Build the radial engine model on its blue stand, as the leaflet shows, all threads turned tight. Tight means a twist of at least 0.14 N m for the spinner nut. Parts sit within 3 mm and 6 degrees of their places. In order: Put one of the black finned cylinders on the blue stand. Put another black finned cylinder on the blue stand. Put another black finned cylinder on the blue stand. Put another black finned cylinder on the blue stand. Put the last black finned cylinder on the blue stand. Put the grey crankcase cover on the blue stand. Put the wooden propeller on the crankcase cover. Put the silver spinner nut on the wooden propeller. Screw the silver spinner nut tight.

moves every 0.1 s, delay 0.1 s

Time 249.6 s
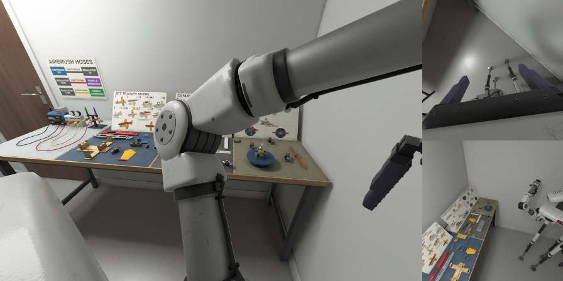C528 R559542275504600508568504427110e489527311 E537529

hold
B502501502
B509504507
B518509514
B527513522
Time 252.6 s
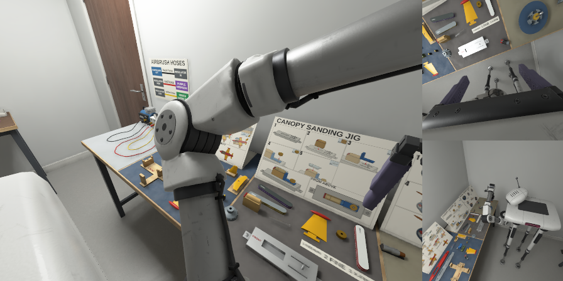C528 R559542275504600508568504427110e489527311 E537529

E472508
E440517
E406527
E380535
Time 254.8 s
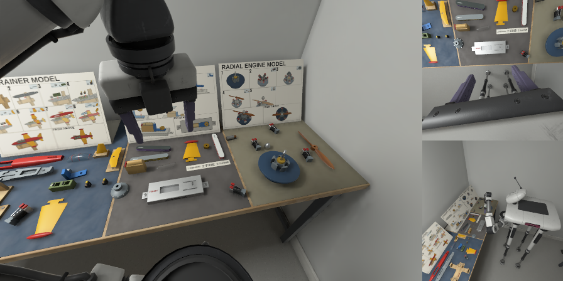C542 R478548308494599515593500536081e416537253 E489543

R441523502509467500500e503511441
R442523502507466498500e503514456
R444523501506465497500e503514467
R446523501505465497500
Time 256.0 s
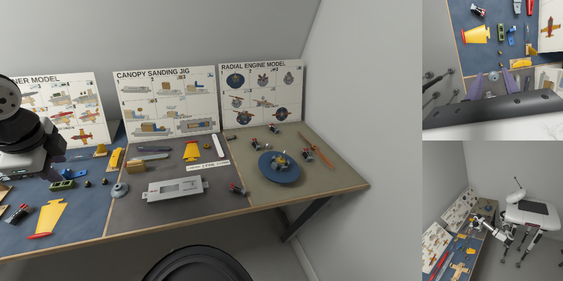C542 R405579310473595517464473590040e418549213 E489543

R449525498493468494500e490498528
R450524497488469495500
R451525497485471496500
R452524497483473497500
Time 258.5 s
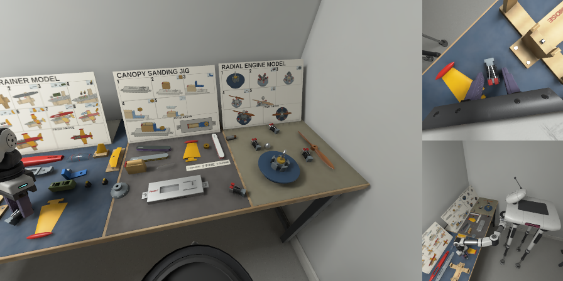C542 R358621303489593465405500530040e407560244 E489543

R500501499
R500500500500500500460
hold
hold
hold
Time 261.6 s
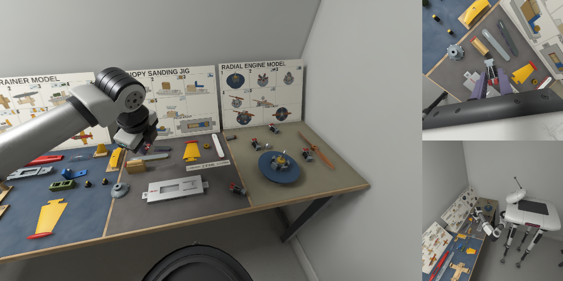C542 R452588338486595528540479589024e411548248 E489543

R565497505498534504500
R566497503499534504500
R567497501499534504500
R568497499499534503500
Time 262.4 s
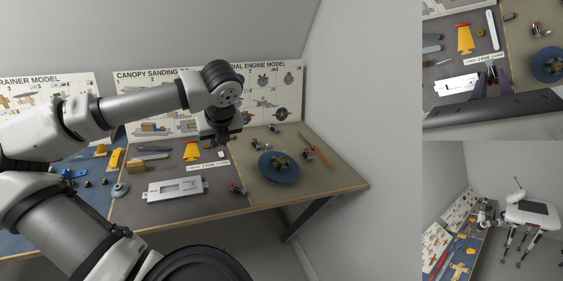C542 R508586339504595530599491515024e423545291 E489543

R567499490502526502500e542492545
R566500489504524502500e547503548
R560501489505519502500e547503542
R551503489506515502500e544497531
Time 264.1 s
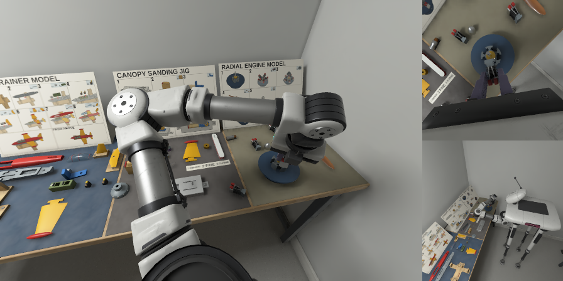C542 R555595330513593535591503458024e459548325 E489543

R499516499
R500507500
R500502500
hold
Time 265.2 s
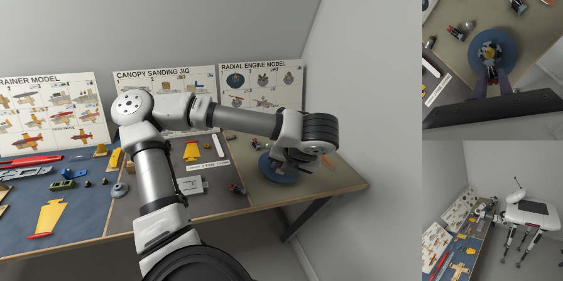C542 R555602330511592538590507458024e460549326 E489543

R500505500
R500505500
R500506500
R500506500
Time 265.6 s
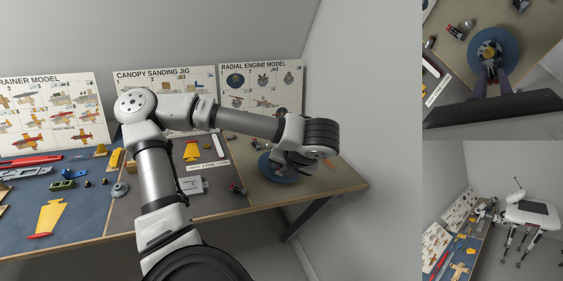C542 R555604330509592539590509458024e461549327 E489543

R500505500
R500505500
R500505500
R500505500
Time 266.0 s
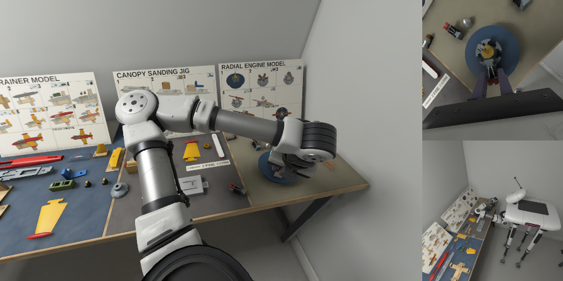C542 R555606330510592539590508458024e461550327 E489543

R500505500
R500505500
R500505500
R500505500
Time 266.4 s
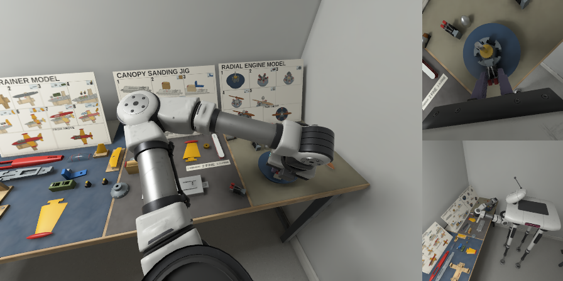C542 R555609330509592539590508458024e461551328 E489543

R500504500
hold
hold
R500501500500500501516
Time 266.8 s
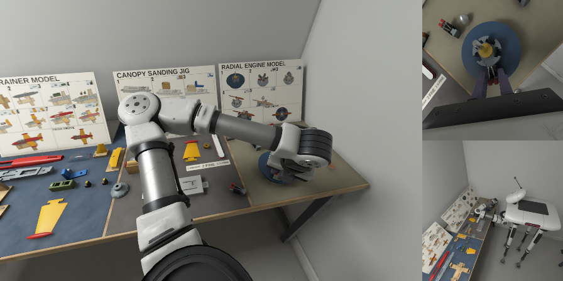C542 R555610330510592539590508458024e461551328 E489543

hold
hold
hold
hold
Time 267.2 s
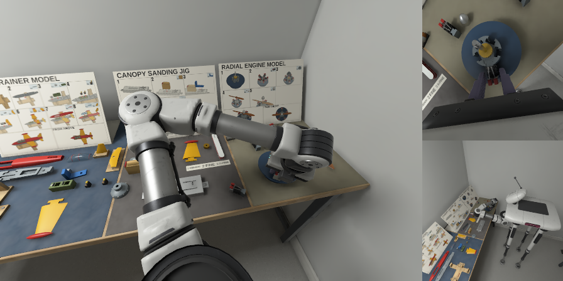C542 R555610330509592539590509458038e462551328 E489543

hold
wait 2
R500489500500499499500
R499476501499497499497
R498461506498492499500
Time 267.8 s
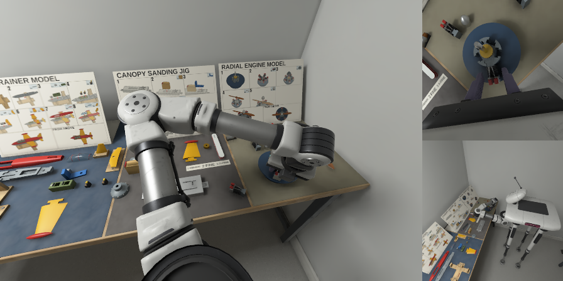C542 R555607330509592539591508459040e462550328 E489543

R497454513497488498500e500485494
R496458524496485497500
R495470535496483497500
R493488546497480497500
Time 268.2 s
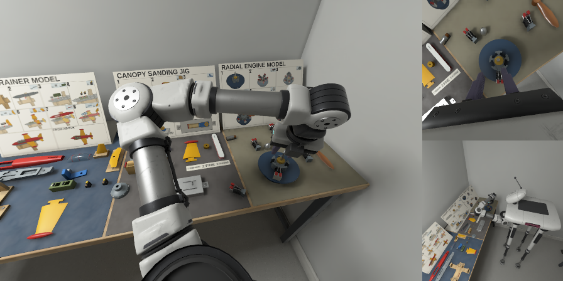C542 R554590338505593535597504476037e461545325 E489543

R492503554497477497500
R491517557498477498500
R492525554498478499500
R493531544499482499500e509517510
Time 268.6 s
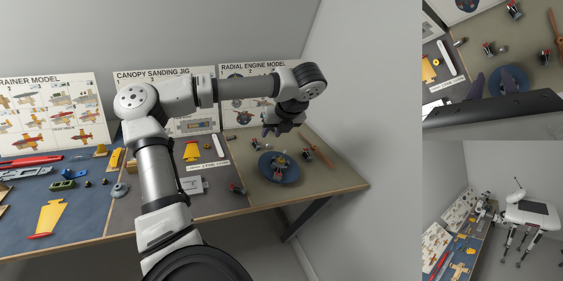C542 R550593360498595532600500508037e462545326 E489543

R495533532500486500500e507520510
R496531519500491500500e505516507
R499525509500495500500
R500515503501497500500
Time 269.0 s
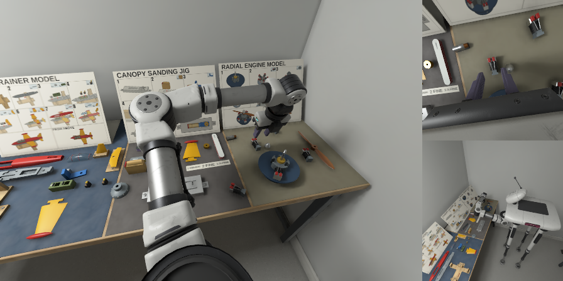C542 R548605372492595529597500526037e466552330 E489543

R500508501501499500500
hold
hold
hold
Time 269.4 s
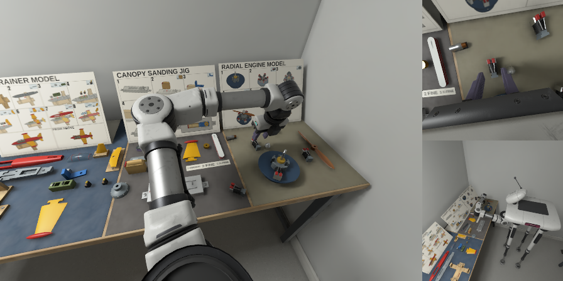C542 R548608372492595530596500528037e466554330 E489543

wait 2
R499510503
R498520506
R497526508499500500500
R497526508
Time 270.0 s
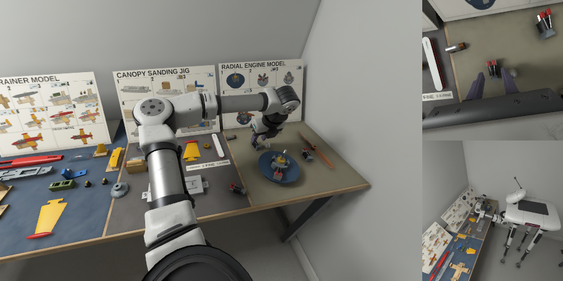C542 R548612374492595529596500528037e466556331 E489543

R498521506
R499513504
R500506502
hold
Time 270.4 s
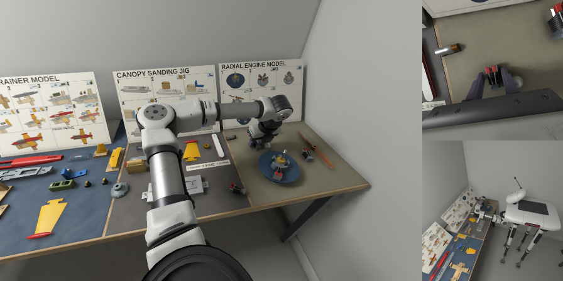C542 R547621376492595529596500528037e466560332 E489543

hold
R500500500500500500463
hold
hold
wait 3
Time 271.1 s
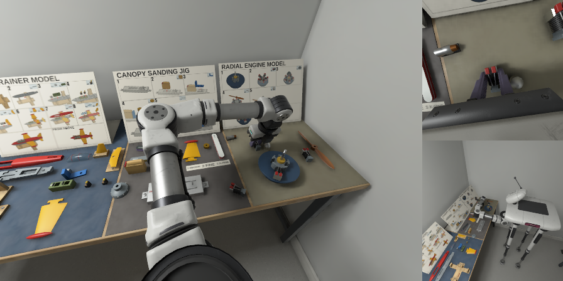C542 R547621376492595529596500528024e466560332 E489543

hold
hold
R500490500
R501479498500501500500
R503467493500502500500
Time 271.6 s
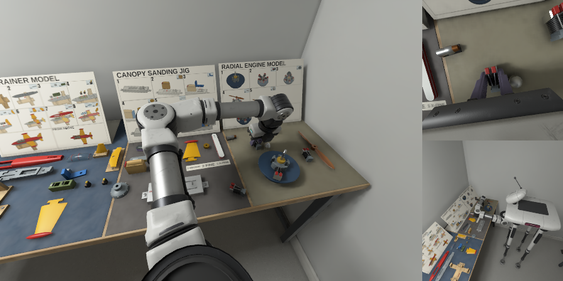C542 R547619376492595529596500527024e466560332 E489543

R506462487500503500500
R510465478500503500500
R514474470500503500500
R516485465500503500500
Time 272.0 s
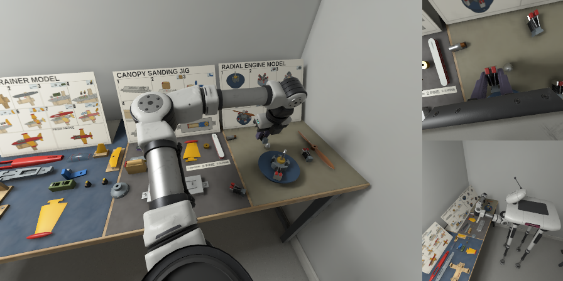C542 R550604369493595530597499523024e466552330 E489543

R516493465500503500500
R514499471
R510502479499501500500
R505504488
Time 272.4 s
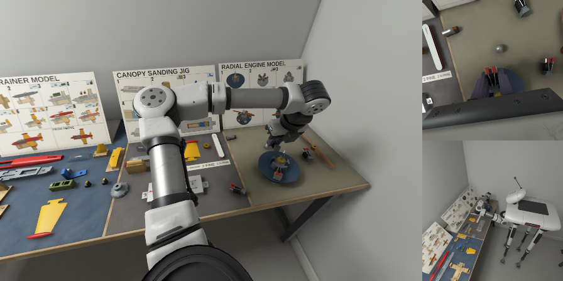C542 R556602357494595530598499520024e469548330 E489543

R502504495
R501502499
hold
hold
hold
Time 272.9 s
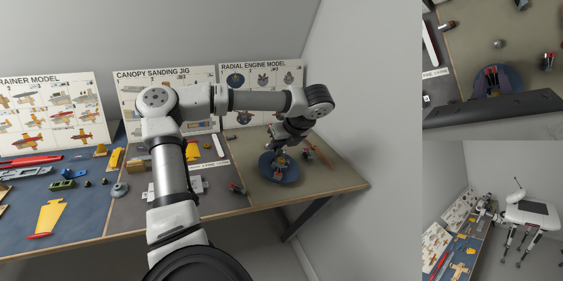C542 R557603354494595529598500520024e471548330 E489543

hold
R500501500
R500503500
R500505500
R501505500
R501505499
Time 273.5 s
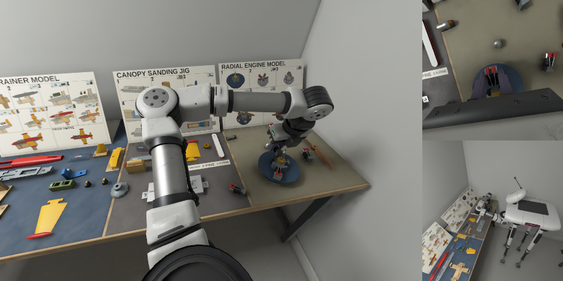C542 R557604354494595529598500520024e471549330 E489543

R500505499
R500505500
R500505500
R500505500
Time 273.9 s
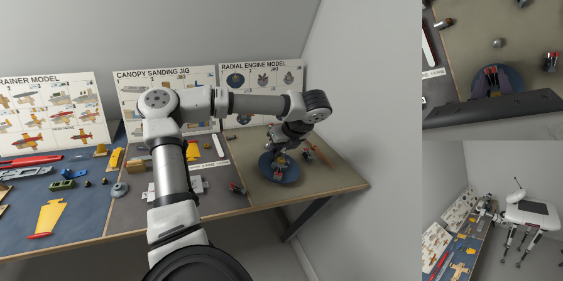C542 R558606354494595529598500520024e471550331 E489543

R500505500e499506502
R500505500
R500506500
R500506500
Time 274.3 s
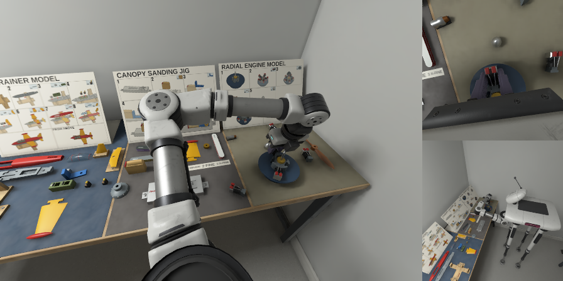C542 R558609354494595529598500520024e471552331 E489543

R500505500
R500505500
R500505500
R500504500
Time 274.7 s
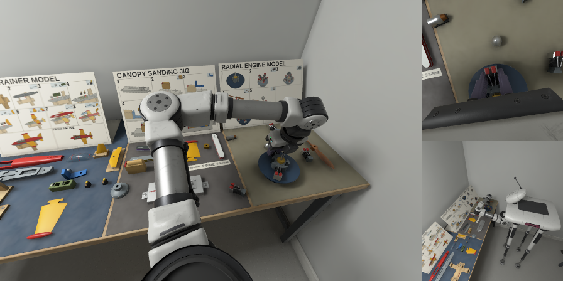C542 R558611354494595529598500520024e471553332 E489543

hold
hold
R500501500500500500516
hold
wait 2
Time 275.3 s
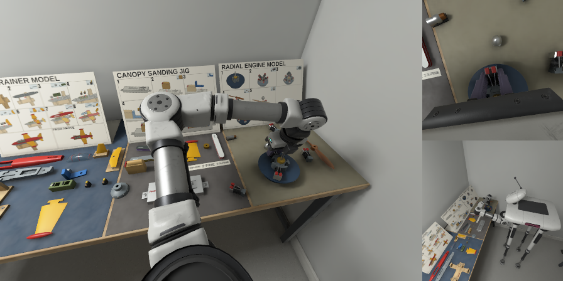C542 R558612354494595530598500520024e471553332 E489543

hold
hold
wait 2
R501489503
R503478508500499500500
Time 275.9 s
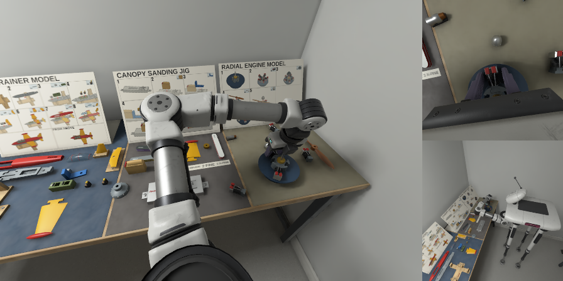C542 R558612354494595529598500520040e471553332 E489543

R508474520500496499500
R514477534500494498500
R520485546500492497500
R522494553500490496500
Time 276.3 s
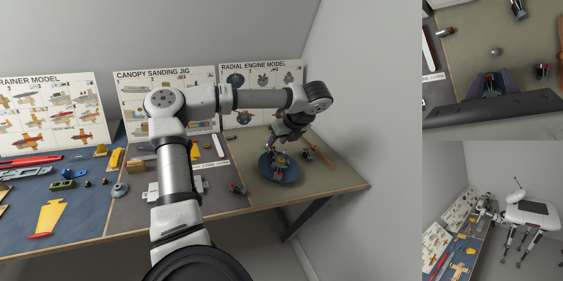C542 R561602362494596529597498525040e475550332 E489543

R522501556500489499500
R521505556500489502500
R519508550501490503500
R516510542501492503500
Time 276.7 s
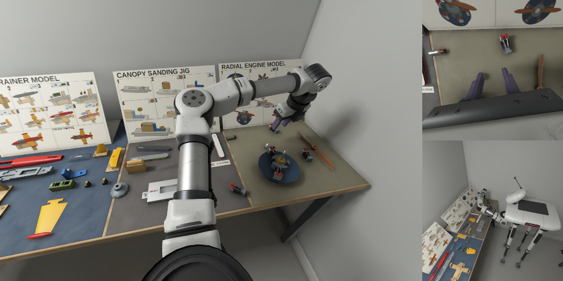C542 R570601385491596526592498539040e492552335 E489543

R512513531501495502500
R508514522501497501500
R504510512
R501506504
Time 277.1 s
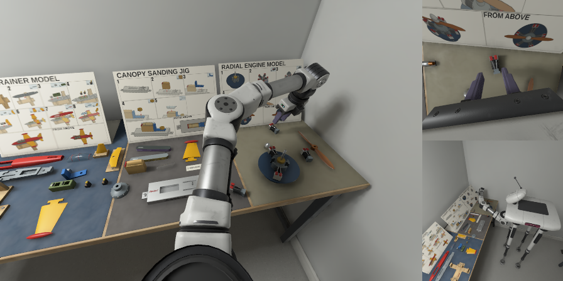C542 R576606399486596525588500547040e508557336 E489543

hold
R500501500501500500500
hold
hold
